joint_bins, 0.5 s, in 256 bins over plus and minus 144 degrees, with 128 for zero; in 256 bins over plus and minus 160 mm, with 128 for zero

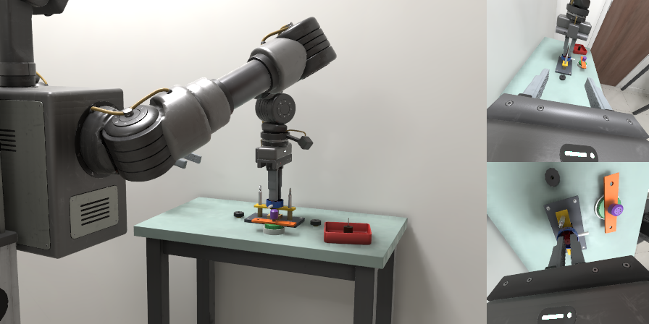R joints 119 28 -123 93 -70 24 57, 566 -264 66, 1 -1 -100, -100 -9 -1, 11. L joints 105 29 -124 107 15 9 -88, 539 -36 133, 11 -96 -26, -99 -11 0, 70. Torso joints 562. Base. Camera -719 -887 379, 86 48 -16, 48 -87 1

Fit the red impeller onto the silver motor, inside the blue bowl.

129 128 127 128 129 129 128 0 128 128 128 128 128 128 128 162 128 128 128 128
